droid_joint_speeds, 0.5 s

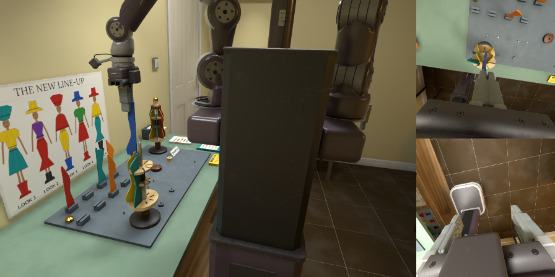R joints 21 -3 42 117 0 24 -21, 303 -280 350, 0 0 -100, 0 -100 0, 94. L joints 111 -8 29 119 0 40 158, -36 438 430, 0 0 -100, 100 -1 0, 3. Torso joints 885. Base. Camera -712 -6 621, 90 24 -35, 26 -96 2

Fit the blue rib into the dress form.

[0.00, 0.00, 0.00, 0.00, 0.00, 0.00, 0.00, 0.00, -0.04, 0.12, 0.05, -0.06, -0.05, -0.07, 0.08, 1.00, 0.000, 0.000, 0.000, 0.000]
